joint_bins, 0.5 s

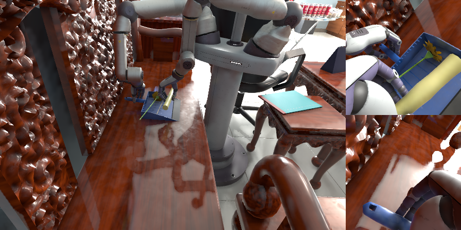R joints 31 79 85 108 -56 14, 312 -420 51, 6 -13 -99, -89 -45 0, 17, tips 15 33 137, 24 65 138, 6 67 138, -13 68 134. L joints -58 91 106 5 -27 -21, 248 -212 109, -5 13 -99, -28 95 14, 20, tips 16 -34 136, 24 -72 137, 5 -69 138, -13 -69 134. Camera 1071 358 679, -69 -45 -57, -58 82 5

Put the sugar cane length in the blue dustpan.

126 129 123 145 127 130 4 128 127 129 128 128 128 128 128 128 128 128 128 128 128 128 128 128 128 13 128 128 128 128 128 128 128 128 128 128 128 128
